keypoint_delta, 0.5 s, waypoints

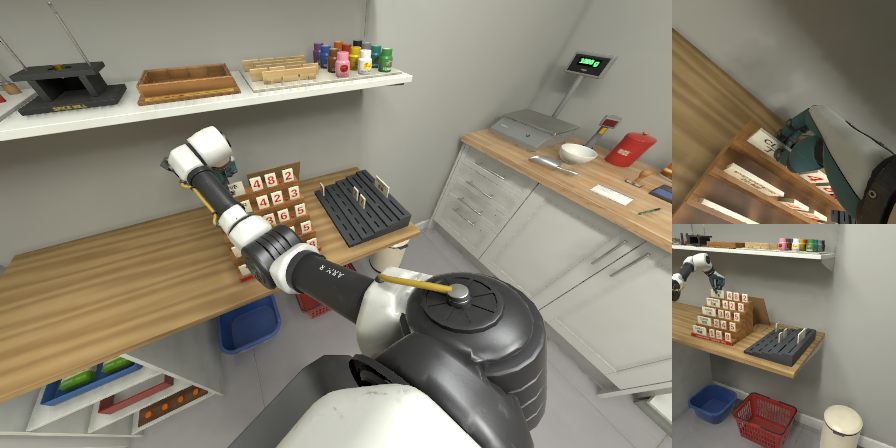R -354 438 586, 0 100 6, -50 -6 87, 2, tips 15 39 124, 24 56 125, 6 55 125, -10 43 56, -22 42 51. Base. Head -45 46. Camera 686, 0 72 70, 100 0 0

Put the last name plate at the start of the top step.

R501500500503501492494500508t500495501i500504500m500504500r500500500l501500500 E501500
